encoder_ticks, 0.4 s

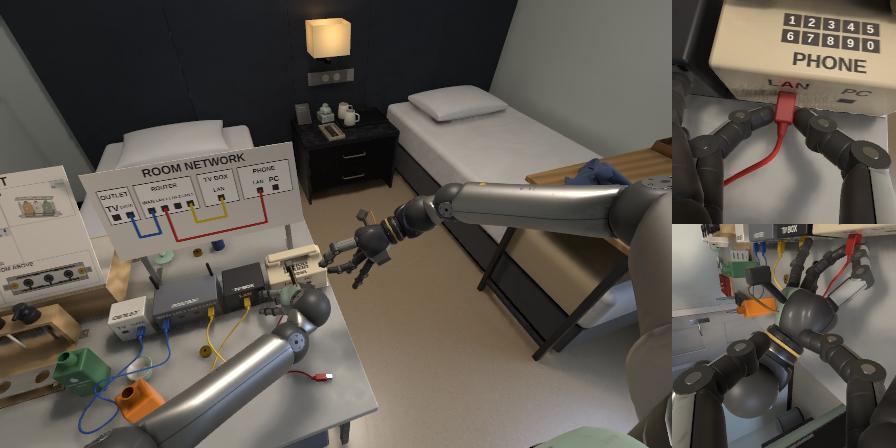R joints 81 57 -107 89 -21 41 -136, 576 -168 986, 9 86 -50, 10 -50 -86, 21, tips 0 -20 144, 23 102 129, 0 19 147, -23 103 129. L joints 38 0 -75 69 22 -69 146, 641 -82 830, 70 6 -71, 6 -100 -3, 14, tips 0 16 144, 23 -78 145, 0 -15 146, -23 -87 141. Torso joints 808. Base. Camera 134 -30 1541, 70 -24 -68, -33 -95 0
2970,2701,827,3060,1807,2509,498,21,0,-20,144,23,102,129,0,19,147,-23,103,129,2481,2048,1190,2828,2297,1266,3712,14,0,16,144,23,-78,145,0,-15,146,-23,-87,141,808,0,0,2048

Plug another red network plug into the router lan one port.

2968,2703,828,3064,1807,2503,504,21,0,-20,144,23,102,129,0,18,147,-23,103,128,2482,2049,1188,2834,2300,1259,3710,18,0,19,144,23,-88,140,0,-17,145,-23,-93,137,808,0,0,2048
